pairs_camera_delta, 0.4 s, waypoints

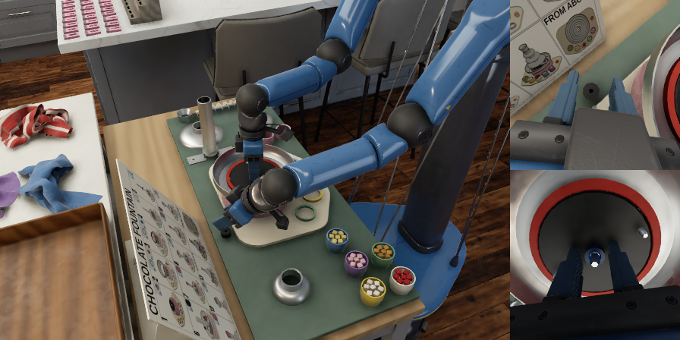R -2 5 1129, 3 77 64, 2 64 -77, 34. L -74 117 1030, -56 37 74, 49 -58 65, 41. Base. Camera 835, -3 -76 -64

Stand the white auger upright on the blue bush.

R: position x=-2 y=-24 z=-10 rotation rx=-0.1 ry=-0.4 rz=-0.3 | L: position x=+0 y=+0 z=+0 | base forward=+0 left=+0 turn_left=+0.0
